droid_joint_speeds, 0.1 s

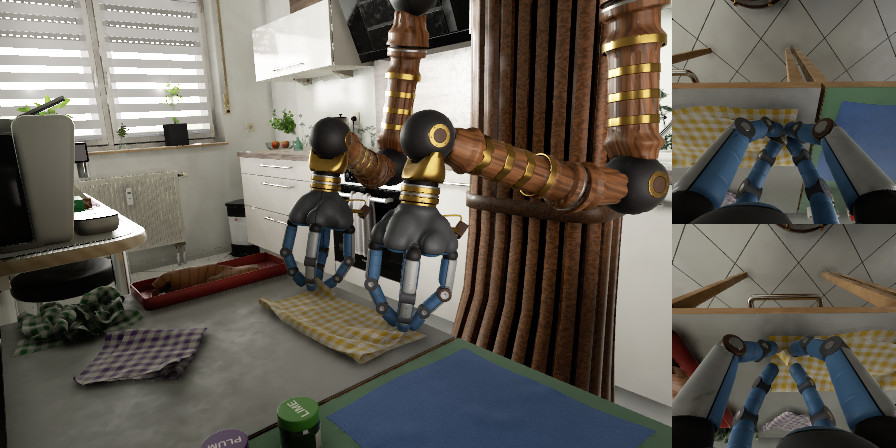R joints -88 -12 61 116 4 -99 -14, 530 -103 793, 21 0 -98, 70 70 15, 32, tips 0 -26 178, 26 0 178, 0 26 178, -26 0 179. L joints -64 -9 45 117 1 -99 -25, 533 148 794, 21 0 -98, -69 71 -15, 9, tips 0 15 179, 15 0 177, 0 -14 176, -15 0 178. Torso joints 433. Base. Camera 1007 630 1100, -58 -79 -22, -80 60 -5

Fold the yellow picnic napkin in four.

[0.01, -0.02, -0.02, 0.03, 0.01, -0.02, 0.02, 0.80, 0.000, -0.017, 0.003, 0.018, 0.000, 0.002, 0.000, 0.015, 0.000, -0.010, 0.000, 0.000, 0.00, -0.01, -0.01, 0.01, 0.00, -0.01, 0.01, 0.89, 0.000, 0.022, -0.001, 0.024, 0.002, 0.006, -0.002, -0.023, 0.009, -0.023, -0.002, 0.001, 0.000, 0.000, 0.000, 0.00]
